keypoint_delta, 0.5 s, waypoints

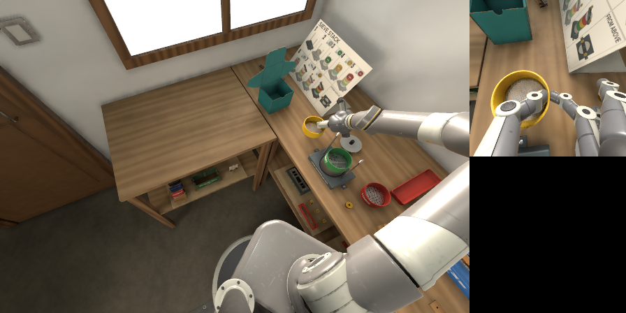R 430 791 615, -18 79 58, 96 1 29, 0, tips 0 -9 175, 30 99 175, 0 10 177, -30 99 175. Base. Camera 875, 0 88 48, 100 0 0

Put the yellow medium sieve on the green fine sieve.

R499368460495497502504498504t500524486i500500500m500465478r500500500 B500500500
